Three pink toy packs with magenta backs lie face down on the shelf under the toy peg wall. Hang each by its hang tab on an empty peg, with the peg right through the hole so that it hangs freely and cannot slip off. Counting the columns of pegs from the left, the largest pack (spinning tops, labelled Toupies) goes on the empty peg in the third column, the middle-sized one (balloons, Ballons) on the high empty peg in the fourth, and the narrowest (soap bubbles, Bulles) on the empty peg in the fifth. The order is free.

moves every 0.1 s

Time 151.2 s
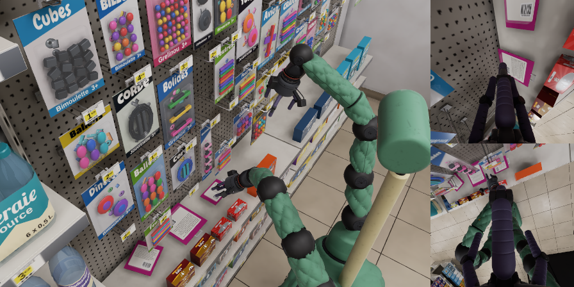C543 R556717530477597511543500590102e633712495 L501848536431568524568573490028e548749455

L491545551501519512500
L490543552501520512500
L491541552501520511500
L491534546501517510500
L492527538501514509500
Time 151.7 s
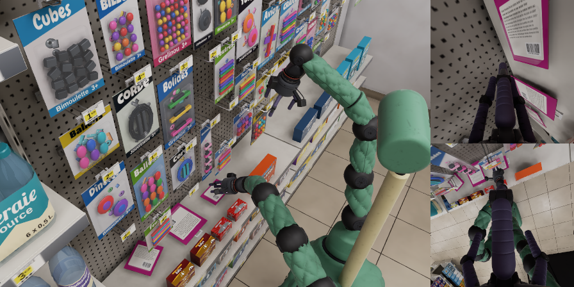C543 R556717530477597511543500590102e633712495 L497866557430558542551582474028e546772467

L495517527501510507500
L496509517501507504500
L497502509501504502500
L498499504
hold
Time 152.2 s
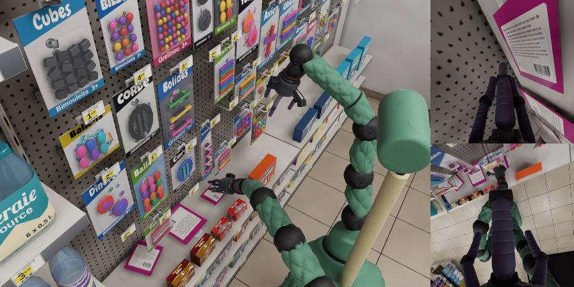C543 R556717530477597511543500590102e633712495 L495872565431553549544585469028e545781470

hold
hold
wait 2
R500498497 L500497498
R500497496 L500496498
hold
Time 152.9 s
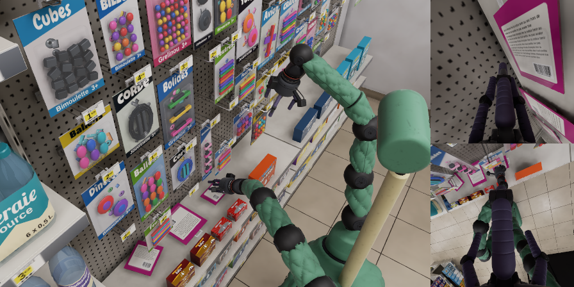C543 R556717530477597511543500590102e633712495 L495871565431553549543585469028e545781470

hold
hold
L501504500
L502510500500500501500
L502515500
L501514500
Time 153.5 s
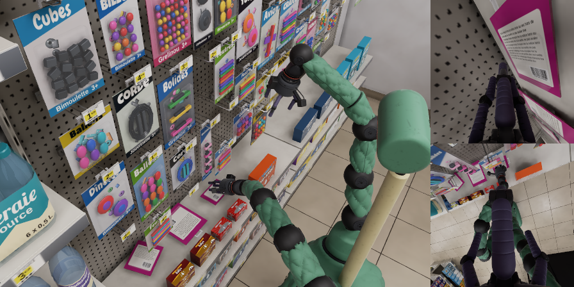C543 R556717530477597511543500590102e632712494 L496874565431553549543585469028e546784470

L498508500
L495504501
L490500502
L485500504
L480500505
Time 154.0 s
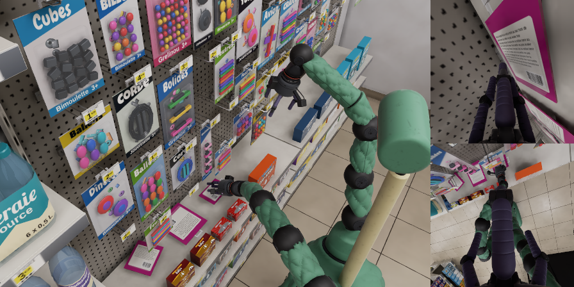C543 R556717530477597511543500590102e632712494 L493876566431552549543585469028e545787471

L476500506
L475500507
L476500506
L479500505
L483499504
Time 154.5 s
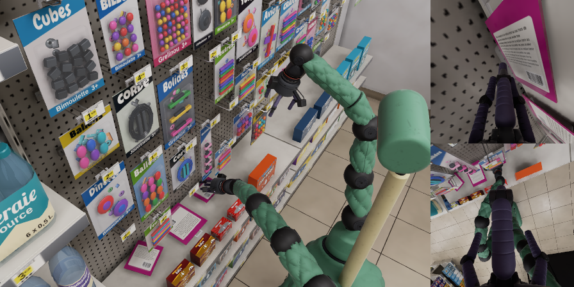C543 R556717530477597511543500590102e632712494 L483876569431553549543585469028e541792471

L489494502
L497489501
L508488500
L520489501
L534495501
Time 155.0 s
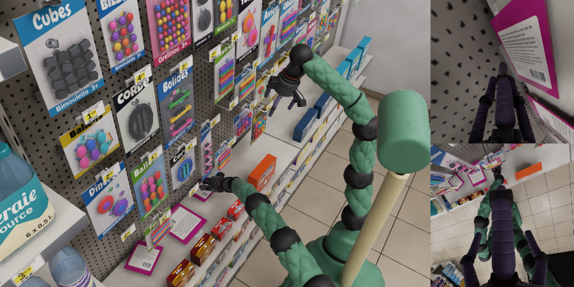C543 R556717530477597511543500590102e633712494 L483874570431553549543585469028e542791471

L544497503
L549498503e523490511
L550500503
L544501502
L535502502
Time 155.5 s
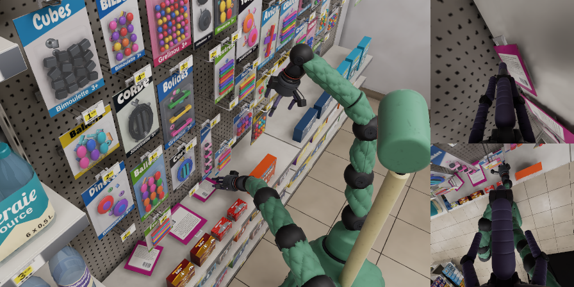C543 R556717530477597511543500590102e633712494 L502874572431553549543585469028e551786475

L524500501
L515499501
L508499500
hold
hold
